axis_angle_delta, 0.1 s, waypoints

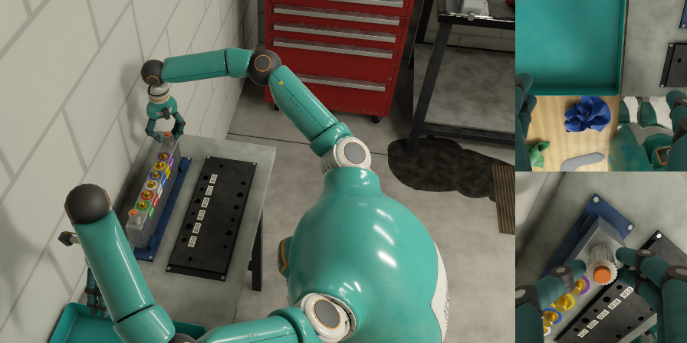R 605 -340 134, -3 0 -100, -73 -68 2, 29, tips 0 -24 145, 12 22 146, -12 22 147. L 469 257 335, 0 0 -100, 0 -100 0, 126, tips 0 75 145, 12 -74 147, -12 -74 147. Base. Camera 42 757 1305, 17 -65 -74, -97 -24 -1

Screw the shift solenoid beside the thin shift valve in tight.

right position: 0.0 0.1 0.0; rotation: 0.00 0.00 1.00 28.1; gripper: 3.3; thumb: 0.0 -0.2 0.0; index: 0.0 0.2 0.0; middle: 0.0 0.1 0.0
left position: 0.0 0.0 0.0; rotation: 0.97 0.06 0.23 0.1
base: -0.1 0.0 0.0
